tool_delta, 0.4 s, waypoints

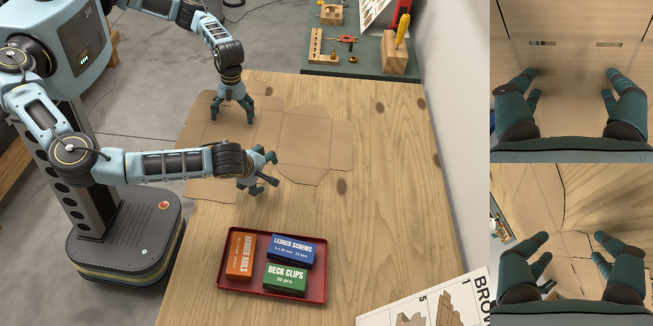R 29 774 694, 36 76 54, -45 64 -62, 64, tips 19 -40 131, 19 40 131, -19 40 131, -19 -39 131. L -53 809 971, 0 100 0, 98 0 -18, 99, tips 19 58 131, 19 -58 131, -19 -58 131, -19 58 131. Base. Camera 1675, -1 73 69, 100 2 0

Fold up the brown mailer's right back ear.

R500501509503489484501t500500500i500500500m500500500r500500500 L500500508500501500499t500499500i500500500m500500500r500499500 B500500500
